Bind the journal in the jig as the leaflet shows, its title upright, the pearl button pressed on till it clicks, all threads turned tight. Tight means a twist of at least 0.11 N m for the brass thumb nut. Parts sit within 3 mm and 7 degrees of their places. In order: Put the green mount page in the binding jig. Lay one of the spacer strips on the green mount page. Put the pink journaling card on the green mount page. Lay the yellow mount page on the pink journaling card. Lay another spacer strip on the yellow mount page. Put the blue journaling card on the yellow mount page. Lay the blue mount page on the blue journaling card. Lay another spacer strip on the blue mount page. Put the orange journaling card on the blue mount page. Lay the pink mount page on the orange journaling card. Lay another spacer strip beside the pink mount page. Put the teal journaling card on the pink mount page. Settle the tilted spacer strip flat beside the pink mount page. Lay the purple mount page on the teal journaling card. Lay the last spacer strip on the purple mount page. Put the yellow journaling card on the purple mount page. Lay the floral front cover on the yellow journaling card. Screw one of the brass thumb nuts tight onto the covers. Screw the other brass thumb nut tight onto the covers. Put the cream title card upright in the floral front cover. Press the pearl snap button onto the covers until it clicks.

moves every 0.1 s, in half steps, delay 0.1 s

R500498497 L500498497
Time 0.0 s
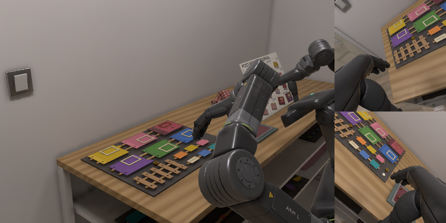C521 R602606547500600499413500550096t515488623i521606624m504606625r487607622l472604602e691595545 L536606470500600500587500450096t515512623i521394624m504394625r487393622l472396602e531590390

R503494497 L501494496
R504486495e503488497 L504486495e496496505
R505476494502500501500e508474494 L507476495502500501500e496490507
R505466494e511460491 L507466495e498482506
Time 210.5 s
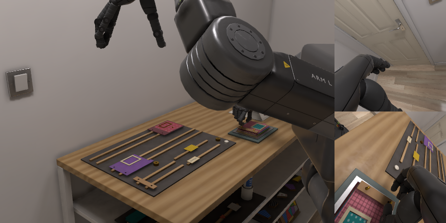C521 R583649603497600503437501422015t517526606i517568608m506543574r490541565l478540559e633595557 L482531424500600500600500492096t515512623i521394624m504394625r487393622l472396602e519528358

hold
Rl501499501
R500498497500500497500t500503500i500497500
R502500494498500496500t500505500i500495500
R508504491497502497500
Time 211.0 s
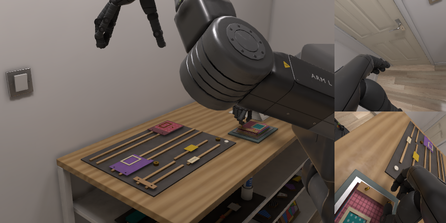C521 R583649603499600502437501422010t517529606i518565608m506543574r490540566l479539560e632594558 L482531424500600500600500492096t515512623i521394624m504394625r487393622l472396602e519528358

R511512488497502497500i500495500
R511518488497502497500i500495500
R504518493t500502500i500495500
R501516496t500503500i500495500
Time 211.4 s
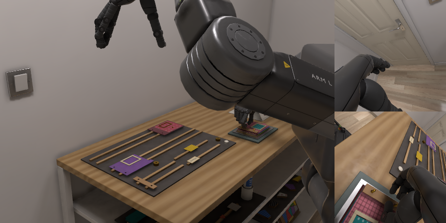C521 R585653601500600500436500423005t517532606i518559608m506543574r490540566l479539560e633596556 L482531424500600500600500492096t515512623i521394624m504394625r487393622l472396602e519528358

R500512497t500503500i500496500
R500508497t500503500i500498500
R498504499t500503500
Rt500503500
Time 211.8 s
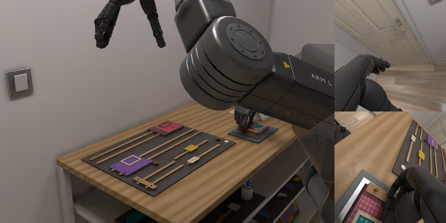C521 R585655601500600500436500423000t517535606i518557608m507543574r490540566l479539560e633597556 L482531424500600500600500492096t515512623i521394624m504394625r487393622l472396602e519528358

Rt500500499i500498499
Rt501502498i501496498m500500497r500500498l500500498
Rr500500497l501500497
Rt500501501i500501501m500500501r500500501l500500501
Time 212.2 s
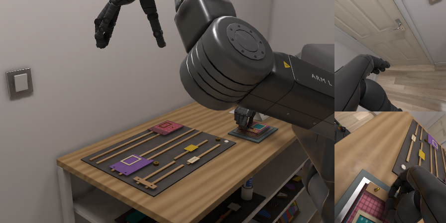C521 R585655601500600500436500423000t518537605i519553606m507543572r490540564l479539558e632597556 L482531424500600500600500492096t515512623i521394624m504394625r487393622l472396602e519528358

Rr500500502l500500501
hold
Rt500501500
R500500497
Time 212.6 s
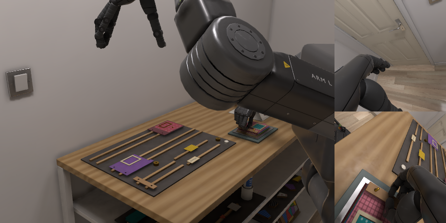C521 R585655601500600500436500423000t518537606i519556608m507543574r490540566l479539559e632596556 L482531424500600500600500492096t515512623i521394624m504394625r487393622l472396602e519528358

hold
R498500499
R500500500
hold
R500498500t500500501
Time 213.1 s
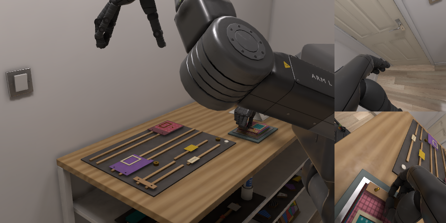C521 R585656601500600500436500423000t518538606i519556608m507543574r490540566l479539559e632597556 L482531424500600500600500492096t515512623i521394624m504394625r487393622l472396602e519528358

R499498502t500499501i500501500
Ri499501500
hold
R498498499
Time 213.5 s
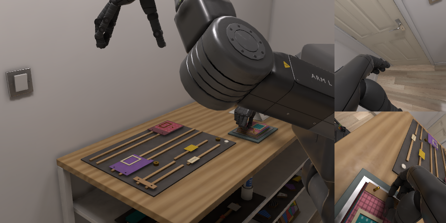C521 R585656602500600500436500423000t518538607i518557608m507543574r490540566l479539559e632596557 L482531424500600500600500492096t515512623i521394624m504394625r487393622l472396602e519528358

hold
hold
R498498499
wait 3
R500464497
R500438497
